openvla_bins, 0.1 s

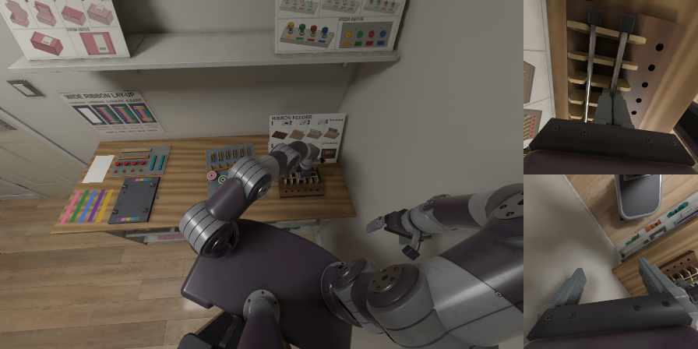R 418 199 586, 0 51 86, -93 -31 18, 94. L 221 14 979, 0 52 86, 6 85 -52, 7. Base. Head 21 59. Camera 913, 0 -51 -86

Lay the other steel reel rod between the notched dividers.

128 128 128 128 128 128 255 128 129 131 128 128 128 0 128 128 128 128 128
